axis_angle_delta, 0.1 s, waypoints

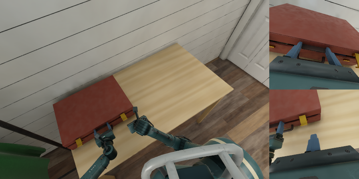R 435 -29 185, 50 1 -86, 2 -100 0, 0. L 534 174 122, 91 2 -42, 3 -100 0, 80. Base. Camera 144 47 1006, 51 -19 -84, -48 -87 -9

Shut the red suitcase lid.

right position: 0.0 -0.1 0.0; rotation: 0.32 0.27 0.91 0.5; gripper: 0.2
left position: -0.2 0.1 -2.0; rotation: 0.00 0.97 -0.24 2.1; gripper: 6.1
base: 0.1 0.0 0.0
